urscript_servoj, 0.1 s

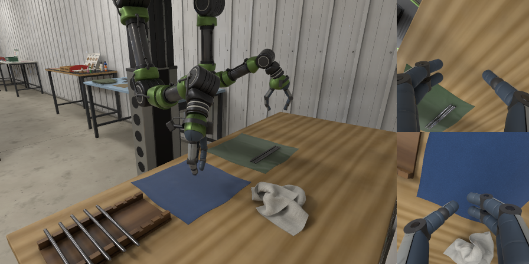R joints 10 10 100 -31 -82 -132, 548 -365 953, 1 -2 -100, -48 88 -2, 13, tips 0 -15 145, 12 15 146, -12 15 146. L joints 7 -7 125 -18 -81 -155, 450 297 983, 0 0 -100, 82 57 0, 60, tips 0 39 146, 12 -38 147, -12 -38 147. Torso joints 718. Base. Camera 980 -808 1279, -65 68 -34, 73 69 -1
servoj([0.1776, 0.1709, 1.7396, -0.5481, -1.4282, -2.3066]) # right
rq_move(229) # right
set_thumb([0.000, -0.015, 0.145]) # right
set_index([0.012, 0.015, 0.146]) # right
set_middle([-0.012, 0.015, 0.146]) # right
servoj([0.1157, -0.1281, 2.1754, -0.3137, -1.4131, -2.6979]) # left
rq_move(134) # left
set_thumb([0.000, 0.039, 0.146]) # left
set_index([0.012, -0.038, 0.147]) # left
set_middle([-0.012, -0.038, 0.147]) # left
set_torso([0.718])
set_base([0.000, 0.000, 0.0000])

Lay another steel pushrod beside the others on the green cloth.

servoj([0.2984, 0.1919, 1.6905, -0.5871, -1.3989, -2.2665]) # right
rq_move(230) # right
set_index([0.012, 0.014, 0.146]) # right
set_middle([-0.012, 0.014, 0.146]) # right
set_base([0.000, 0.000, 0.0001])
